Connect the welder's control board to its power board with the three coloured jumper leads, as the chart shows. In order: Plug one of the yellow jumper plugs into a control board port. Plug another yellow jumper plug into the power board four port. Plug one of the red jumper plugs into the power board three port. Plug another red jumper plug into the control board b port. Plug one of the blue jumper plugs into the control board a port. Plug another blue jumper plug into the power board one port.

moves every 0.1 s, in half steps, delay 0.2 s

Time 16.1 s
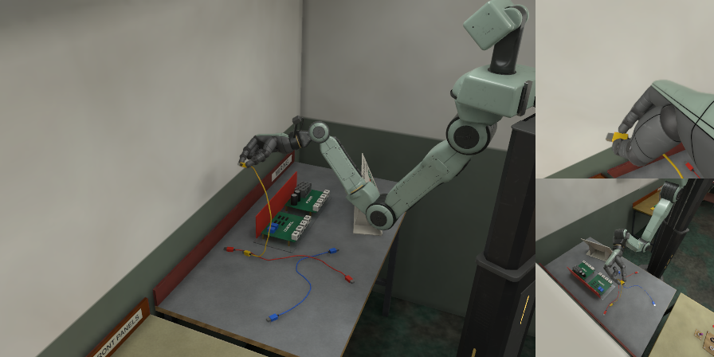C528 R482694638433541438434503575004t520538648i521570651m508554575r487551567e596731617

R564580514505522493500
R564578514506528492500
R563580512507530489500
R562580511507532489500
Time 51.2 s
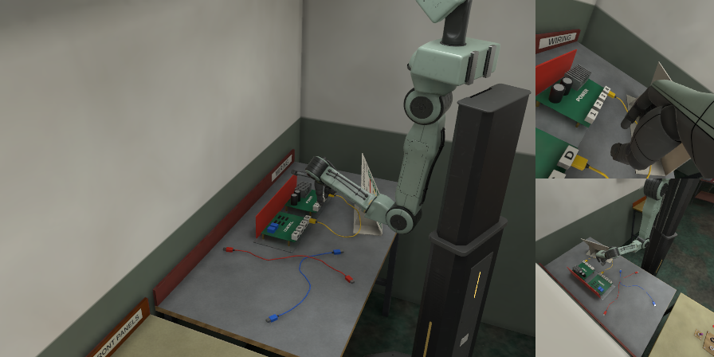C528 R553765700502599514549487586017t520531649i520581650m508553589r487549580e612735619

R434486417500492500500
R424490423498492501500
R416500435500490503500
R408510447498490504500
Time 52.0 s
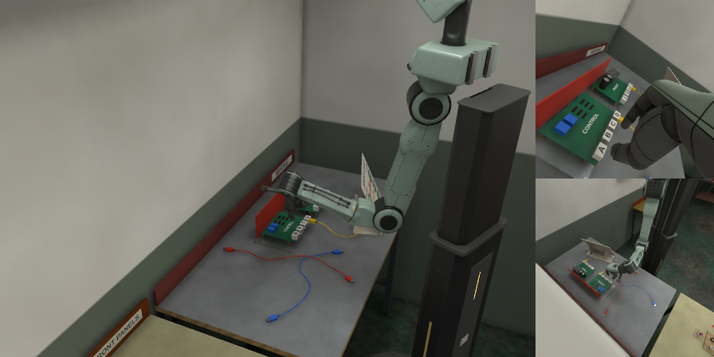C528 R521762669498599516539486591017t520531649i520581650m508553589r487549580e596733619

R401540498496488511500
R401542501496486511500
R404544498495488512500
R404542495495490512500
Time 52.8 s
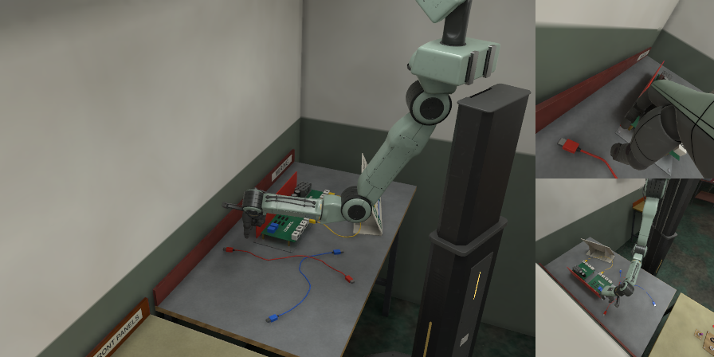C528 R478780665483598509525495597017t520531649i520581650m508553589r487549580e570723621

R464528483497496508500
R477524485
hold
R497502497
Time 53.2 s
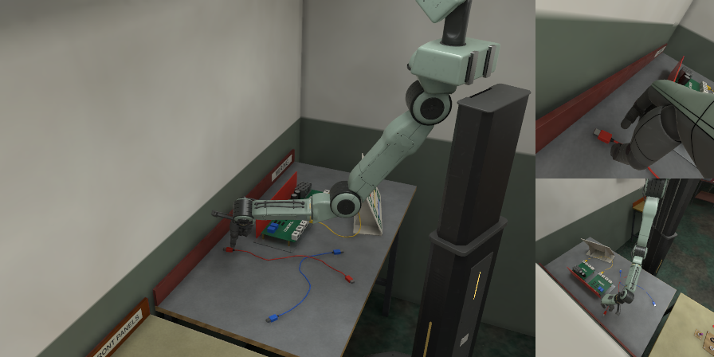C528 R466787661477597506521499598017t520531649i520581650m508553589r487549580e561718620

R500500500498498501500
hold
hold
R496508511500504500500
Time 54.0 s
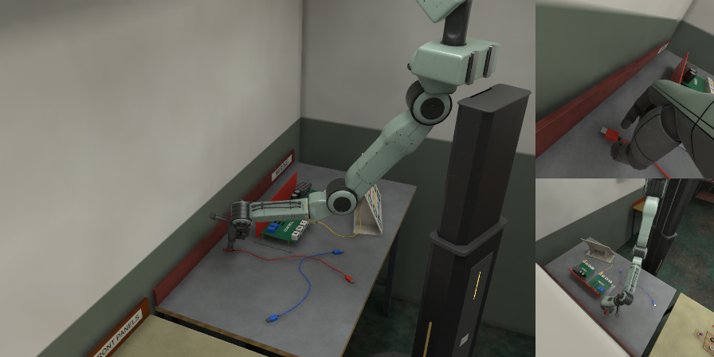C528 R464791662476597505522500598017t520531649i520581650m508553589r487549580e558716621

R500522506
R501510502
hold
R502500499
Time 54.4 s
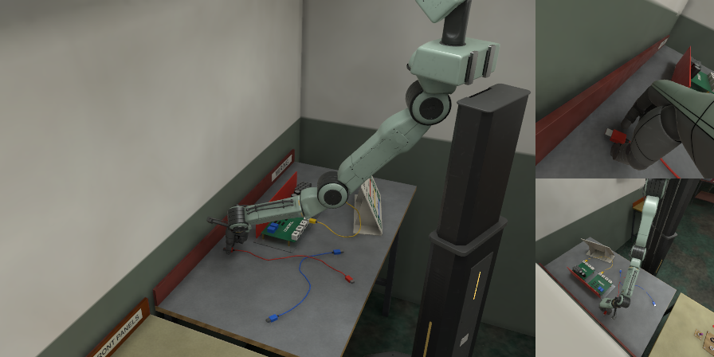C528 R462798665476597506525500597017t520531649i520581650m508553589r487549580e551711623

Rt500505500i500496500
R500500500t500507500i500495500
Ri501495500
Rt500505500i501494500
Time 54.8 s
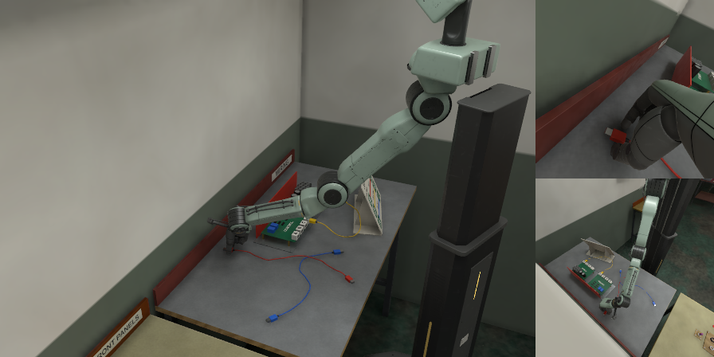C528 R462798665476597506525500597016t520532649i520580650m508553589r487549580e551711623

Rt500504500i501495500
Rt500504500i500495500
Rt500501500i500499500
Rt500504498i500495498m500499499r500500499
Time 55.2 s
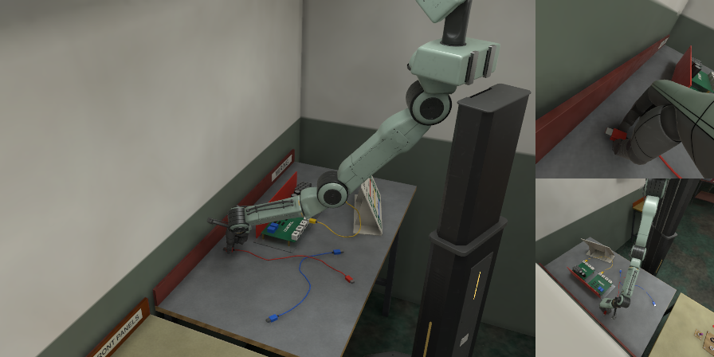C528 R462798665476597506525500597005t520539649i521573650m508553589r487549580e551710623

Rt500508497i501492497m500500496r500500496
Rt501510497i502491497
Rm500500496r500500496
Ri501492498m500500496r500500497
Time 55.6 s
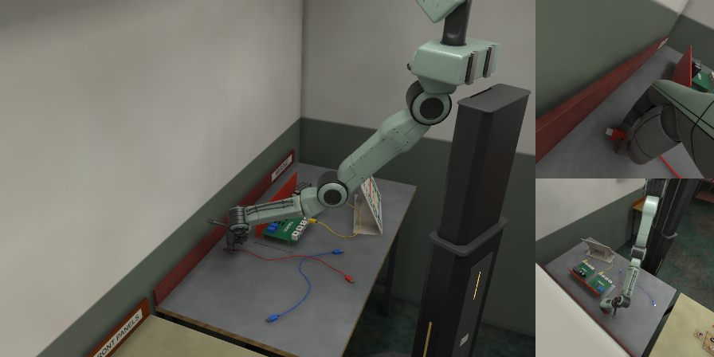C528 R462798665476597506525500597003t519540648i521572650m508553588r487549578e551711623

Rm500500496r500500497
Rm500500496r500500497
Rt501508498m500500496r500501497
R501492502
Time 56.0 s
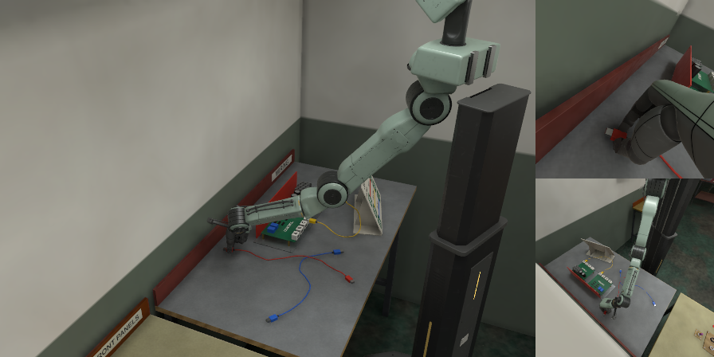C528 R462798665476597506525500597003t519541648i521572650m508553582r487549574e551710623

R503478503m500500497r500501497
R504458505
R508442509m500501497r500501497
R509426516
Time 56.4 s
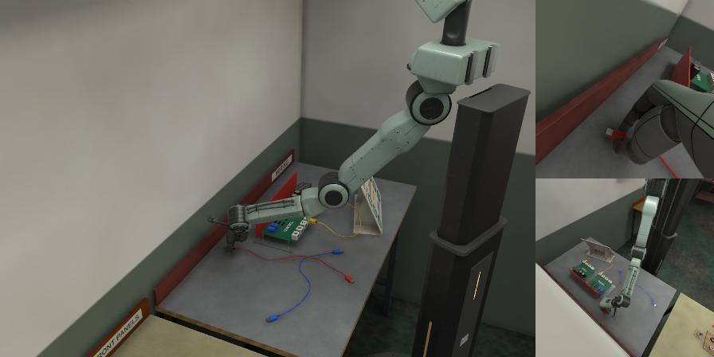C528 R462796665476597506525500597003t519540648i521572650m508553578r487550570e553712623

R512414524
R517408533500502500500
R522408541
R526412549502504499500
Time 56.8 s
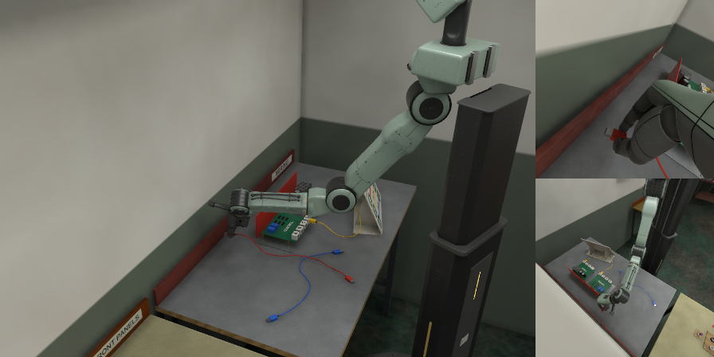C528 R464779669476597506525500597003t519540648i521572650m508554575r487551567e559717624

R527414556
R527416559500504500500
R526420562500506500500
R528420563
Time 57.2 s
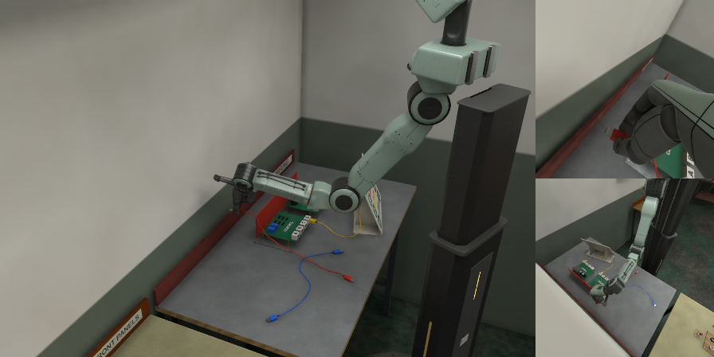C528 R470759679476597507527500596003t519540648i521572650m508554575r487551567e563718627

R529420562500504497500
R532422562500506497500
R532422562500506500500
R539426561500506500500
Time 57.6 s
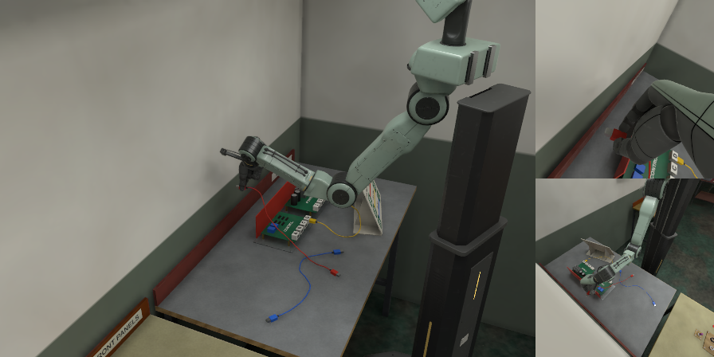C528 R476741693476597507530500595003t519540648i521572650m508554575r487551567e561716634

R554438557
R571458550502504499500
R589484537502506499500
R598508522500506500500
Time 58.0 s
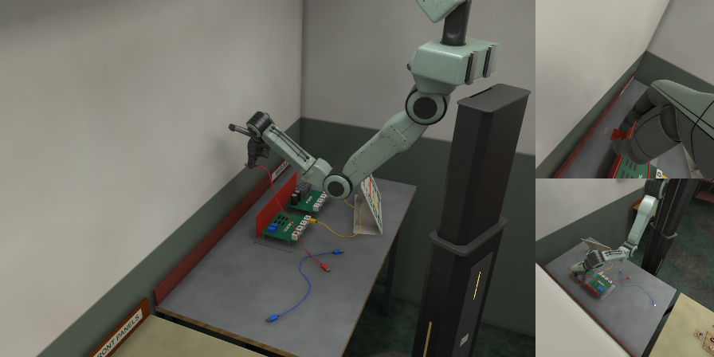C528 R486725707477597508534501594003t519540648i521572650m508554575r487551567e560714641

R598530510500506500500
R596542502502506499500
R594546499502506499500
R595546497
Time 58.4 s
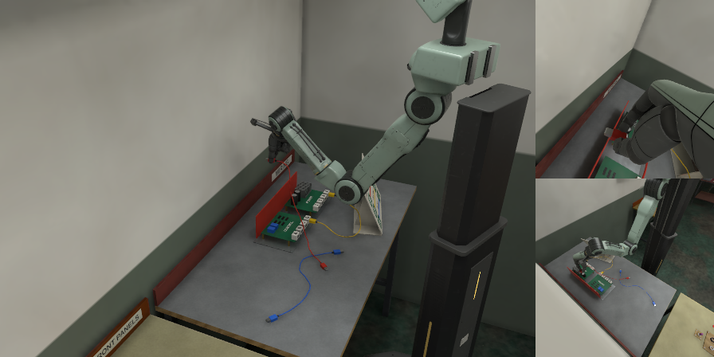C528 R507726712477597509538501593003t519540648i521572650m508554575r487551567e573721642

R595544497499504498500
R595544500499506498500
R595546500500506500500
R592548500502506499500
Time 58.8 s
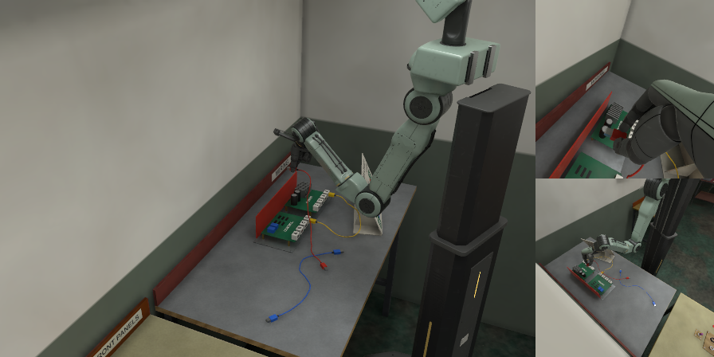C528 R528736712477597510541500591003t519540648i521572650m508554575r487551567e591730635

R590550504
R587554512500504500500
R580560523500506500500
R567568538
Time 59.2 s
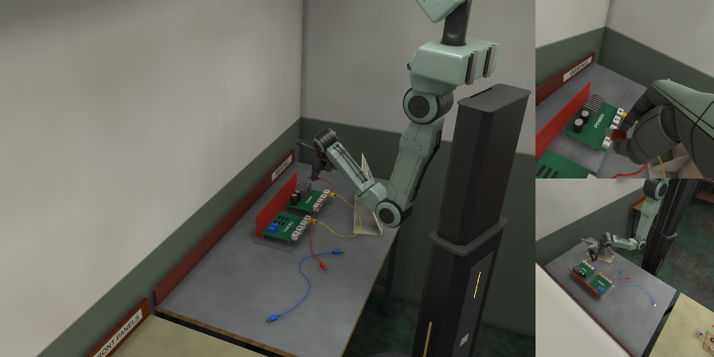C528 R549747713478597511544500590003t519540648i521572650m508554575r487551567e607734626

R553574550502504499500
R539576558502506499500
R528578563
R519574562502504499500
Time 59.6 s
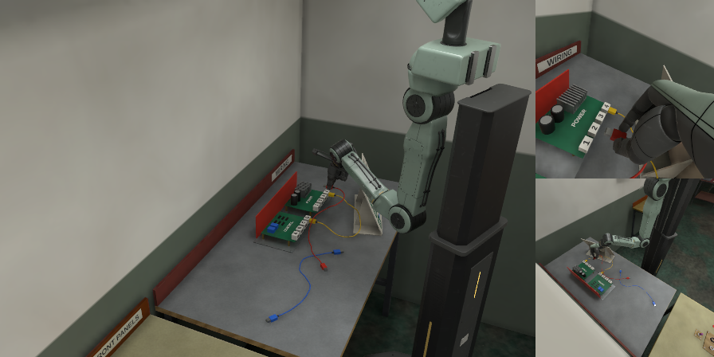C528 R565761720478597511547501588003t519540648i521572650m508554575r487551567e615735619

R514568556
R509560548
R506550537
R504540526
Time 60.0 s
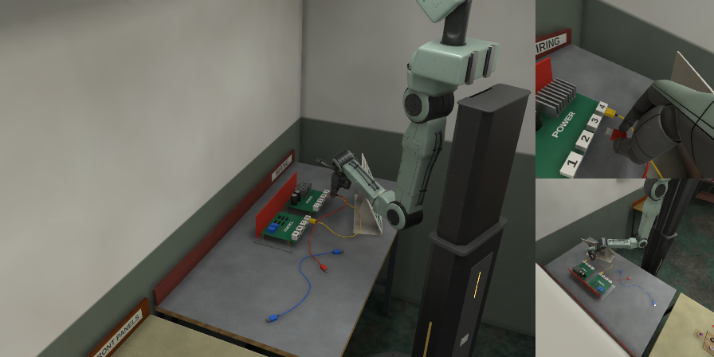C528 R570778734478597511549501587003t520540648i521572650m508554575r487551567e613735624

R500528518
R498518510
R498508504
hold
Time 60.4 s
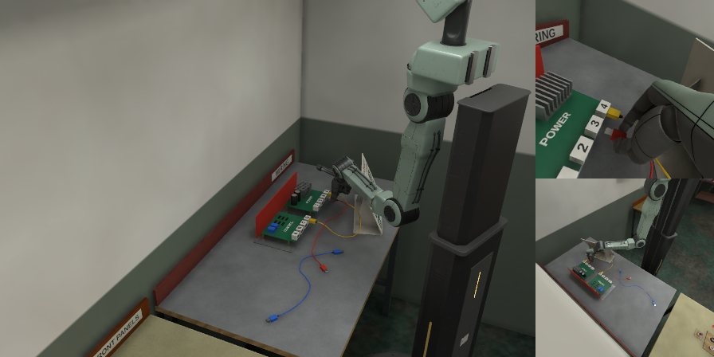C528 R571788740478597512549501587003t520540648i521572650m508554575r487551567e611734628

R500498500
hold
hold
hold
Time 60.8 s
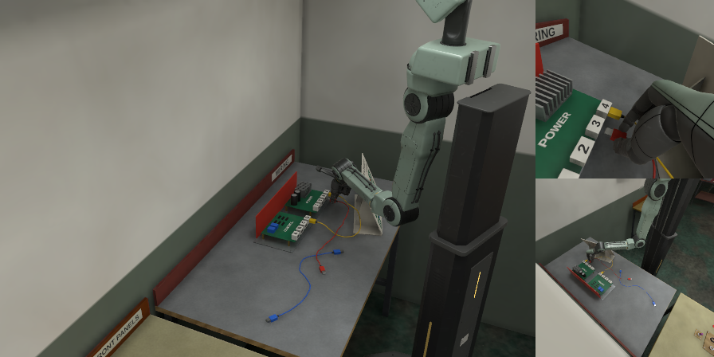C528 R571789740478597512549500587003t520540648i521572650m508554575r487551567e611734628

hold
hold
hold
hold
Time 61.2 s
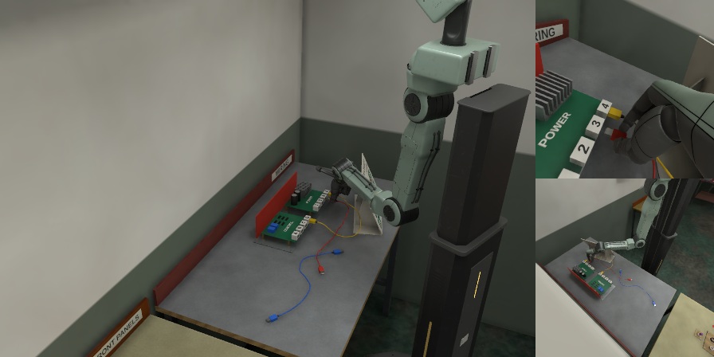C528 R571789740478597512549500587003t520540648i521572650m508554575r487551567e611734628

hold
hold
hold
hold
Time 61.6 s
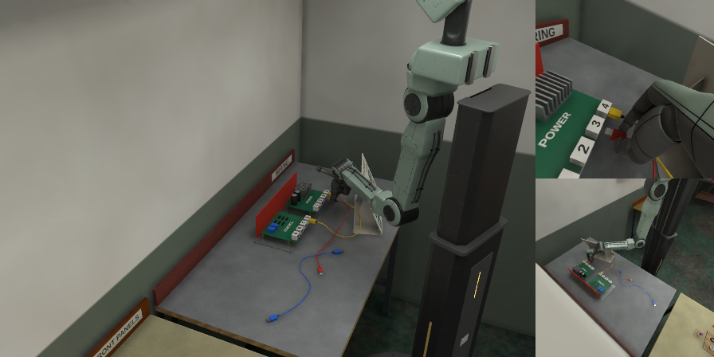C528 R571789740478597512549500587003t520540648i521572650m508554575r487551567e611734628

R498498501
R497498503
R493498504
R491498505
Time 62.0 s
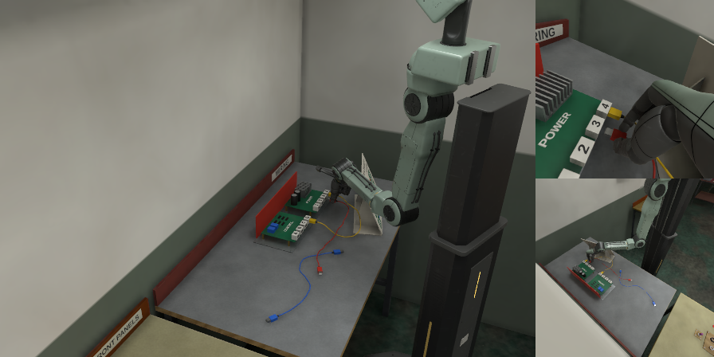C528 R571788740478597512549500587003t520540648i521572650m508554575r487551567e611734628

R491500505
R493500504
R493500504
R494502502
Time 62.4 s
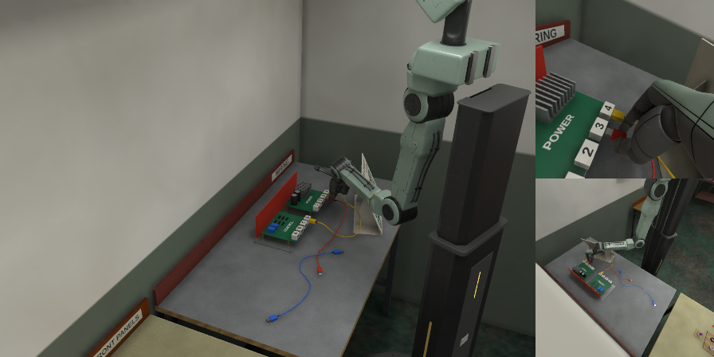C528 R569788741479597512549500587003t520540648i521572650m508554575r487551567e610734630

R494502502
R496500501
hold
hold
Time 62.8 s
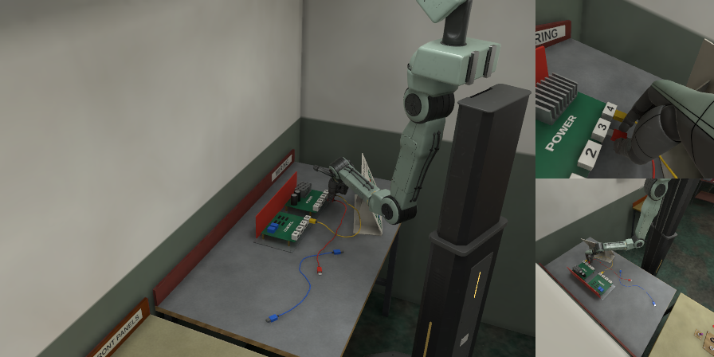C528 R568788742479597512550500587003t518540648i521572650m508554575r487551567e609734631

R493502498t504510497i502489496m500500501r500501500
R490504498t504515495i503484494
R489504499t504516495i503483494
R486502502
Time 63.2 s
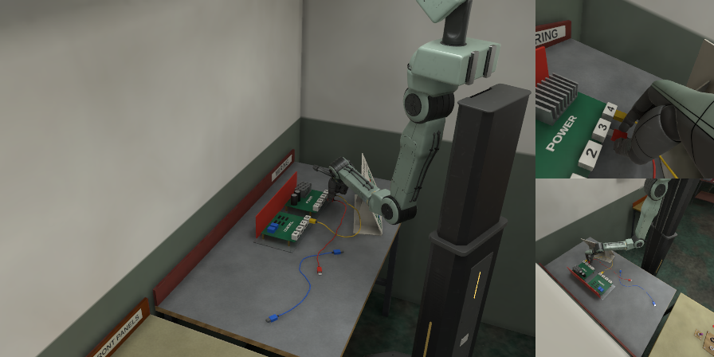C528 R568788742479597512550500587003t519541648i521572650m508554575r487551567e609734630

R486502502
R484502503
hold
hold
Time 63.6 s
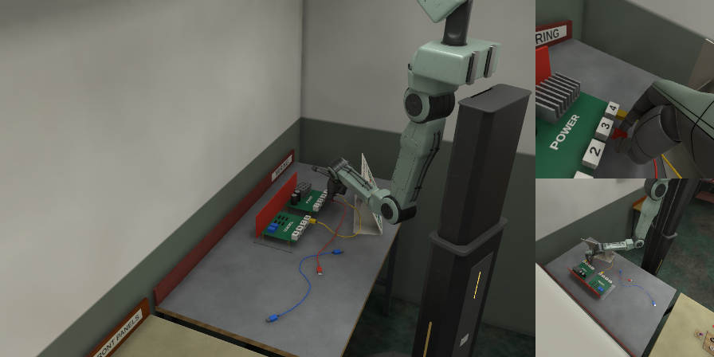C528 R567789742479597512550500587002t519542648i521572650m509554576r487552567e609734631

hold
R490502503t505524491i505474489
R491502505t506530488i507467485
Rt506531487i506466484
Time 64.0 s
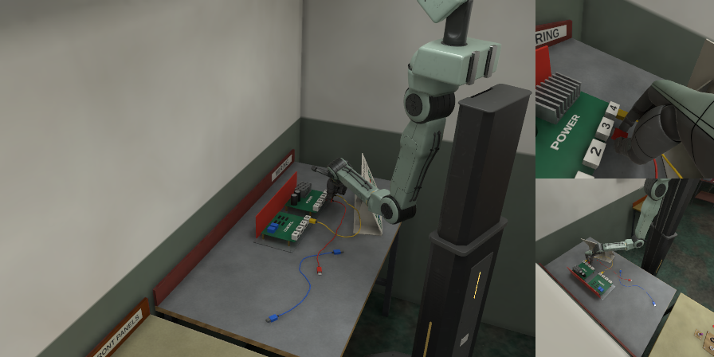C528 R567789742479597512550500587002t519542648i521572650m509554576r487552567e609733631

hold
R486502502
R480502501
R477502501
